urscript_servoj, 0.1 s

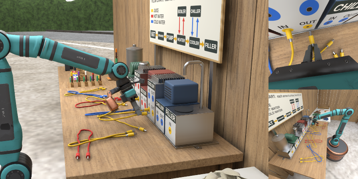R joints 2 -7 117 -20 48 -168, 649 -81 62, 36 -27 -89, -11 -96 25, 8. Base. Camera 173 -1426 536, 31 92 -24, 95 -32 -1
servoj([0.0404, -0.1149, 2.0482, -0.3477, 0.8424, -2.9388])
rq_move(236)
set_base([0.000, 0.000, 0.0000])

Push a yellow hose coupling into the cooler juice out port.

servoj([0.0400, -0.1085, 2.0462, -0.3452, 0.8352, -2.9453])
rq_move(255)
